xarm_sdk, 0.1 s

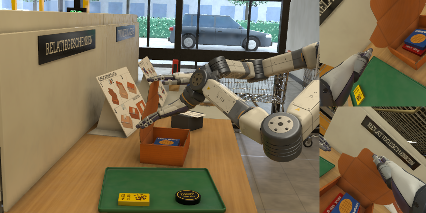R 651 -16 229, 46 14 -87, 83 27 48, 30, tips 56 104 74, 27 145 94, 4 153 102, -18 146 97, -40 125 83. L 590 231 153, 6 -1 -100, -99 10 -6, 28, tips 55 -104 74, 26 -141 101, 4 -153 102, -18 -145 97, -39 -120 89. Base. Camera 281 1493 538, 26 -94 -22, -96 -27 3
right.set_servo_cartesian([650.9, -15.9, 229.2, 151.0, 0.3, 107.9])
right.set_gripper_position(266)
right.move_thumb(55.6, 104.1, 74.0)
right.move_index(26.6, 145.3, 94.1)
right.move_middle(4.3, 152.9, 101.6)
right.move_ring(-17.8, 145.7, 96.6)
right.move_little(-40.1, 125.0, 82.6)
left.set_servo_cartesian([590.1, 230.7, 152.6, -176.7, -0.1, -95.9])
left.set_gripper_position(245)
left.move_thumb(55.2, -104.1, 74.3)
left.move_index(26.3, -140.6, 100.7)
left.move_middle(4.4, -152.8, 102.2)
left.move_ring(-18.0, -145.4, 97.2)
left.move_little(-39.3, -120.2, 88.7)
base.move(0.0, 0.0, 0.0)

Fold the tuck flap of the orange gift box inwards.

right.set_servo_cartesian([633.7, -18.5, 210.1, 151.8, 0.1, 107.9])
right.set_gripper_position(256)
right.move_thumb(55.8, 104.6, 74.3)
right.move_index(26.6, 144.3, 96.1)
right.move_middle(4.2, 152.9, 101.5)
right.move_ring(-17.8, 145.1, 97.4)
right.move_little(-39.9, 123.0, 85.1)
left.set_servo_cartesian([590.4, 230.3, 152.3, -176.8, -0.1, -95.9])
left.set_gripper_position(246)
left.move_thumb(55.3, -104.0, 74.3)
left.move_index(26.7, -144.0, 96.2)
left.move_middle(4.4, -152.9, 102.2)
left.move_ring(-18.1, -145.3, 97.2)
left.move_little(-39.8, -122.4, 85.6)
base.move(0.0, -0.1, 0.0)
